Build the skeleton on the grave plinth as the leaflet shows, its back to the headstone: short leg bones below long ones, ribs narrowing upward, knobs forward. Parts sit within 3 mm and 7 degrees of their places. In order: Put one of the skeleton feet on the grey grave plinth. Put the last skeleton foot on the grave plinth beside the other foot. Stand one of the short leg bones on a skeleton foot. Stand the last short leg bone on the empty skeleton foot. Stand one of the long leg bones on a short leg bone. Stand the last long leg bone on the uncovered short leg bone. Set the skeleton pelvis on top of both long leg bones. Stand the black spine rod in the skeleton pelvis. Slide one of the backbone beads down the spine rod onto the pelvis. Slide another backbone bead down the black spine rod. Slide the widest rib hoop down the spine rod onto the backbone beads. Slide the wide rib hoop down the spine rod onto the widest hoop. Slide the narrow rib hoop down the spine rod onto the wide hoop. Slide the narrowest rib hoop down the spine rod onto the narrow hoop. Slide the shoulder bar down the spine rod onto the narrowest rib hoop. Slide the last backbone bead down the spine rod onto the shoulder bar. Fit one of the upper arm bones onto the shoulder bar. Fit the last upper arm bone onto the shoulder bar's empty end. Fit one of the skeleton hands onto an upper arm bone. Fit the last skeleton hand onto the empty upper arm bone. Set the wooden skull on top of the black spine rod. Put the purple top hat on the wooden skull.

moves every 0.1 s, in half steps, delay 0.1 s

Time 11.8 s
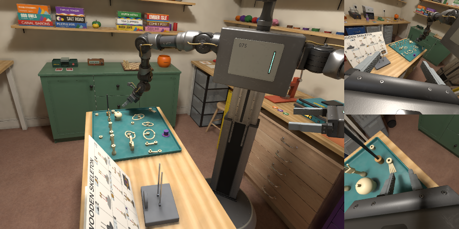C526 R423664599434574512518500598037e464547580 L594564386420528554556500583110e704540392

R420504473500478500500
R435516479500484500500
R464524488498490501500
R485522496
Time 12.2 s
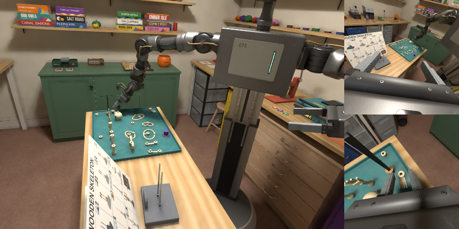C526 R407665593433575503504500600037e464551579 L594564386420528554556500583110e704540392

R499516498
R500508500500500500500
hold
hold
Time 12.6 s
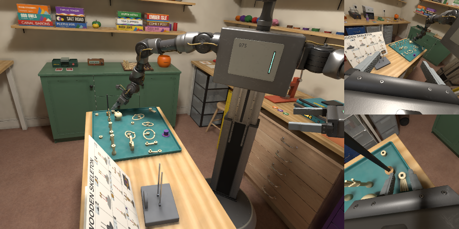C526 R406668593433574502503501600037e465555578 L594564386420528554556500583110e704540392

R500500500
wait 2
R497518499
R497536497
R498540496
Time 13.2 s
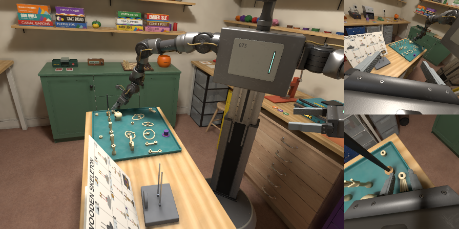C526 R406669593433574502503501600037e465557578 L594564386420528554556500583110e704540392

R497528499
R500514500
hold
hold
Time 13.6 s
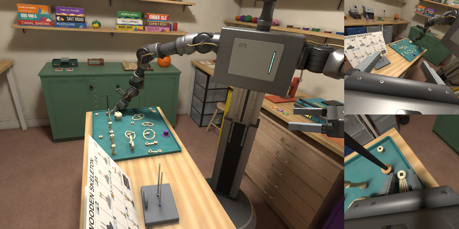C526 R405675592433574502503501600037e467564577 L594564386420528554556500583110e704540392

R499502503500500500475
hold
hold
hold
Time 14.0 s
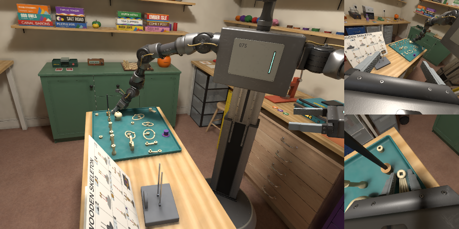C526 R406676593433574502503500600025e467564577 L594564386420528554556500583110e704540392

hold
hold
R502478499
R504454494
R518434477500504500500
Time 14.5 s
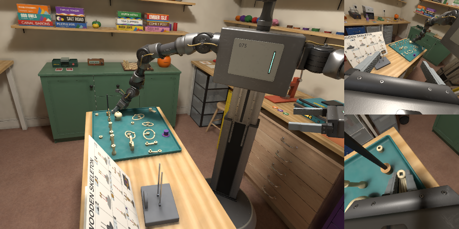C526 R406675593433574502503500600021e467562577 L594564386420528554556500583110e704540392

R537428455500508500500
R551428438500512500500
R556434431500514500500
R557438428499514498500
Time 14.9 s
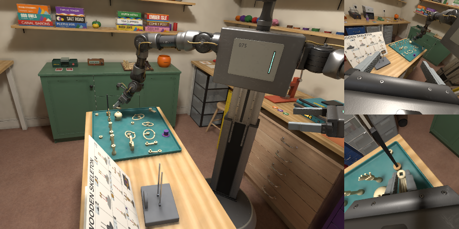C526 R412661585433574506508500600021e463544578 L594564386420528554556500583110e704540392

R557440426499514498500
R555442422500510500500e507454510
R552446417500508500500
R549454410
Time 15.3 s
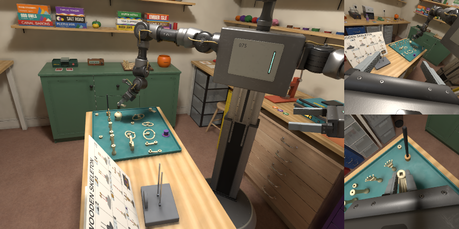C526 R424648570434574512518500598021e464531580 L594564386420528554556500583110e704540392

R545460405500498500500
R540468399500494500500
R535474397500490500500
R528480391500486500500
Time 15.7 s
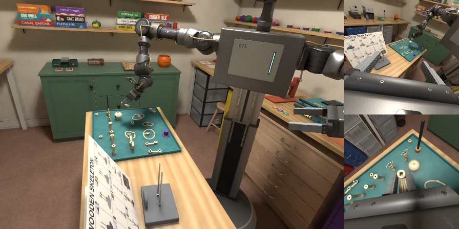C526 R434639551434575511517500599021e464530579 L594564386420528554556500583110e704541392

R526484387500482500500
R521488385501480502500
R518494389501478502500
R513498407501482502500e486562436
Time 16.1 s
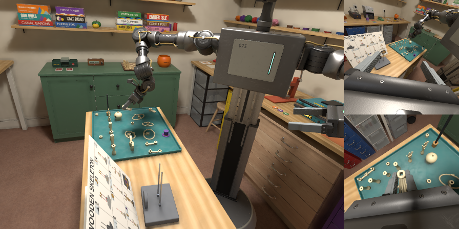C526 R440635528434575503505501600021e460544571 L594564386420528554556500583110e704541392

R512500429500486500500e492538444
R513500441500488500500e487516442
R514500448500490500500e483500433
R514498448500490500500e483482424
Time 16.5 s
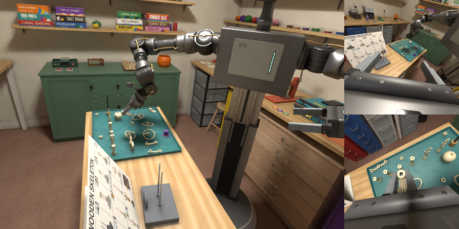C526 R442635512434575495493500600021e457553559 L594564386420528554556499583110e704540392

R515498450500492500500e482472416
R515496451500492500500e487470414
R514494454502492499500e492472418
R517496451502492499500e497474411
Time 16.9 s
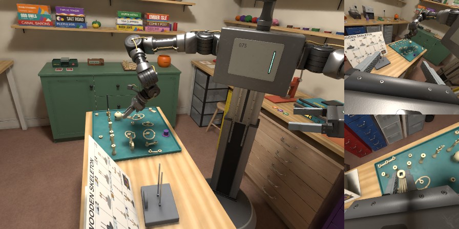C526 R445634501434574490487501599021e454548542 L594564386420528554556500583110e704540392

R530494430500490500500e505466370
R541490407500488500500e521460337
R548486397501490502500e536458323
R552486397502492499500e553454331 Le499498498
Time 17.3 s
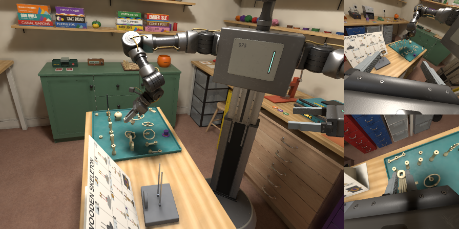C526 R451633487435575485479501598021e455542517 L594564387420528554556500583110e704540392

R558486401502492499500e569450337 L502500499
R558484406500494500500e577456360
R562480408500496500500e582460380
R564484409e583466397
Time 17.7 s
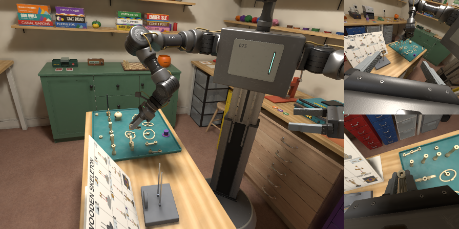C526 R462630466435574482474500596021e468532485 L594564386420527554556500583110e704540392

R567484410500498500500e584472409
R568482412e588468418
R571480413e583472432
R571480413e577482443
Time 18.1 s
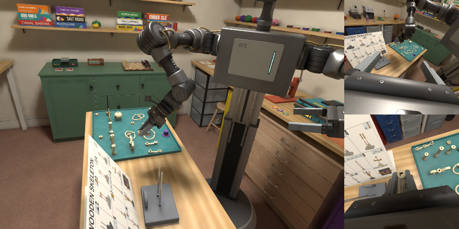C526 R476626448436574482473500596021e486526465 L594564386420528554556500583110e704540392

R571482415e568486456
R569480414e582478454
R569482414e586478457
R567482415e580484464
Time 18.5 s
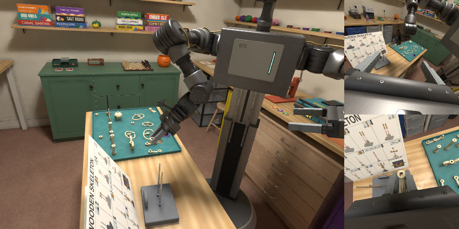C526 R490623430436574482473500596021e503522454 L594564386420528554556499583110e704540392

R560496429e568504471
R548508441e552514479
R528518465
R512522483
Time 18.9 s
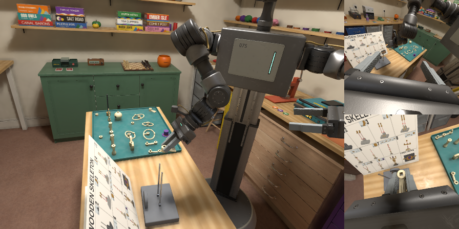C526 R503621414436574482473500596021e517522447 L594564386420527554556500583110e704540392

R503518497
R499508498
R500502500
hold
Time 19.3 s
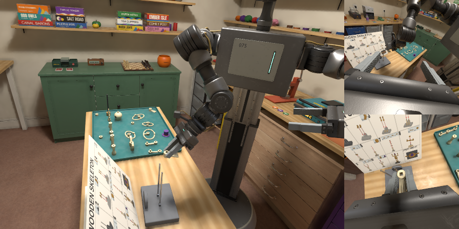C526 R504625412436574481472500596021e520525446 L594564386420528554556500583110e704540392

hold
hold
R488502488
R478502475500498500500
